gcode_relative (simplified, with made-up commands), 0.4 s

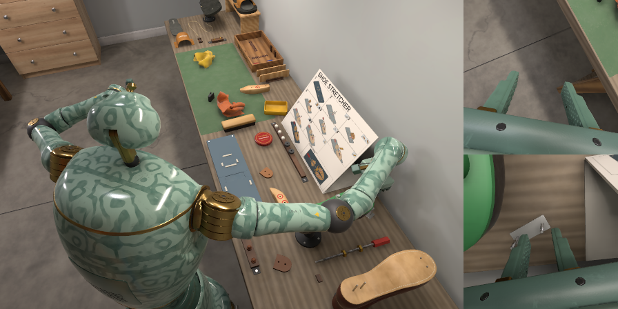R 484 -611 84, -9 10 -99, 73 68 1, 30. L 541 312 151, 58 0 -82, 0 -100 0, 60. Base. Camera -248 -444 1015, 60 27 -75, 37 -93 -4

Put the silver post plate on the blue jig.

T1 G91 G1 X-0.8 Y2.8 Z-26.9 A-0.4 B0.4 C-0.5 S20.2
